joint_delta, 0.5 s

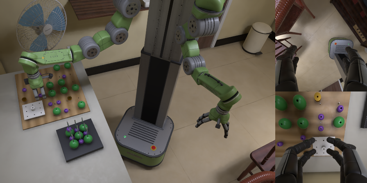R joints 39 19 41 40 136 125 52, 488 -525 943, -1 1 -100, 70 71 0, 30, tips 18 -23 147, 18 23 147, -18 23 147, -18 -23 147. L joints 40 -39 82 69 58 -145 108, 333 411 987, 0 0 -100, 0 -100 0, 126, tips 18 74 147, 18 -74 147, -18 -74 147, -18 74 147. Torso joints 804. Base. Camera 1145 231 1993, -65 -19 -74, -37 93 8

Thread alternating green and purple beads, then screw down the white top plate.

R595592374461565382568500t500501500i500500500m500500500r500500500 L500501499499499500500500 B500500500
